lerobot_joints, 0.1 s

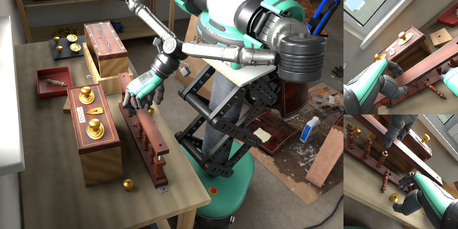R joints 107 16 -115 124 53 -87 126, 381 15 62, 0 1 -100, 98 -19 0, 45, tips 15 17 125, 24 77 126, 6 77 126, -10 40 66, -21 39 60. L joints 122 51 -118 126 61 -60 74, 477 111 147, 0 1 -100, -98 19 0, 29, tips 15 -24 124, 24 -68 125, 7 -68 126, -10 -43 56, -22 -42 51. Torso joints 236. Camera 838 775 773, -45 -61 -65, -83 55 6
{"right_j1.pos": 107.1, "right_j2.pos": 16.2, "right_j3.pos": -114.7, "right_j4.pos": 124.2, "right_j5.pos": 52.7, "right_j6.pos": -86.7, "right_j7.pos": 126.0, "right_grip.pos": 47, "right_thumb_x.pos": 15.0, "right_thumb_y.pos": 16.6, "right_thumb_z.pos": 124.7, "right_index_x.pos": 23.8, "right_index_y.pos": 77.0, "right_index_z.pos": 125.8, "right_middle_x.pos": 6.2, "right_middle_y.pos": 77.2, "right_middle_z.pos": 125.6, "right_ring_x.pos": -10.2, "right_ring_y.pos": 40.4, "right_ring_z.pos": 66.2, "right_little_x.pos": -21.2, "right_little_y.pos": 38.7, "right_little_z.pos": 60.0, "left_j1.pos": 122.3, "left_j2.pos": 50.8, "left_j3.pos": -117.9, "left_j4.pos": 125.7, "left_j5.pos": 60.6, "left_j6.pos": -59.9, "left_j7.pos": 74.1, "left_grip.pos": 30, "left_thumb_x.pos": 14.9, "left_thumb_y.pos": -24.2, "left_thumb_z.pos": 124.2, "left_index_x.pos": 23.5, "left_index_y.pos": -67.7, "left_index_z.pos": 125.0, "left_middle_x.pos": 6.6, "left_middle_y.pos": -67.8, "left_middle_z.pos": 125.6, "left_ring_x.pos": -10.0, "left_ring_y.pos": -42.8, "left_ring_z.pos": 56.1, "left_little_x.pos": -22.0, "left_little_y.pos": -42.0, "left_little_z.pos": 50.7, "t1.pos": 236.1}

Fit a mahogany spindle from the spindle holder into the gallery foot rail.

{"right_j1.pos": 107.1, "right_j2.pos": 16.2, "right_j3.pos": -114.7, "right_j4.pos": 124.2, "right_j5.pos": 52.7, "right_j6.pos": -86.7, "right_j7.pos": 126.0, "right_grip.pos": 47, "right_thumb_x.pos": 15.0, "right_thumb_y.pos": 17.4, "right_thumb_z.pos": 124.7, "right_index_x.pos": 23.7, "right_index_y.pos": 76.4, "right_index_z.pos": 125.7, "right_middle_x.pos": 6.2, "right_middle_y.pos": 77.3, "right_middle_z.pos": 125.6, "right_ring_x.pos": -10.4, "right_ring_y.pos": 40.6, "right_ring_z.pos": 65.4, "right_little_x.pos": -20.9, "right_little_y.pos": 38.6, "right_little_z.pos": 60.1, "left_j1.pos": 122.5, "left_j2.pos": 52.1, "left_j3.pos": -118.1, "left_j4.pos": 125.9, "left_j5.pos": 60.7, "left_j6.pos": -59.5, "left_j7.pos": 72.9, "left_grip.pos": 14, "left_thumb_x.pos": 16.4, "left_thumb_y.pos": -45.1, "left_thumb_z.pos": 118.2, "left_index_x.pos": 22.3, "left_index_y.pos": -58.5, "left_index_z.pos": 122.9, "left_middle_x.pos": 5.9, "left_middle_y.pos": -57.6, "left_middle_z.pos": 121.4, "left_ring_x.pos": -10.1, "left_ring_y.pos": -43.0, "left_ring_z.pos": 56.1, "left_little_x.pos": -21.6, "left_little_y.pos": -42.0, "left_little_z.pos": 50.5, "t1.pos": 236.2}
